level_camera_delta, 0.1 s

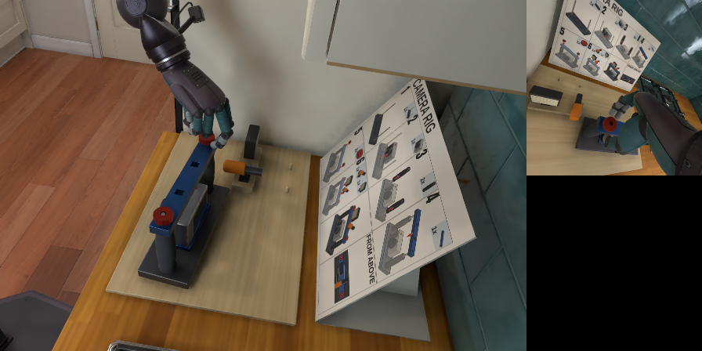R -56 471 610, -2 100 0, 86 2 -50, 38, tips 15 20 124, 24 73 125, 6 74 125, -10 40 66, -21 39 60. Camera 643, 7 68 73, 99 -10 0

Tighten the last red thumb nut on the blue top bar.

R500498501500454498500t500500500i500500500m500500500r500500500l501500499
